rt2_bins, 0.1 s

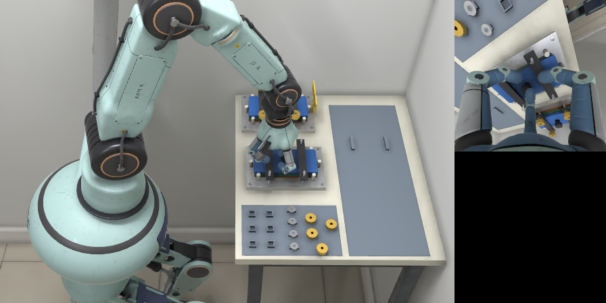R 318 83 66, 2 0 -100, -49 87 -1, 28, tips 0 -22 132, 19 11 132, -19 11 132. Base. Camera 194 -843 1209, 0 64 -77, 100 -1 -1

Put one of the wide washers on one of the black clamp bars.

0 134 109 128 128 128 128 215 128 130 127 125 127 127 130 126 127 128 128 128
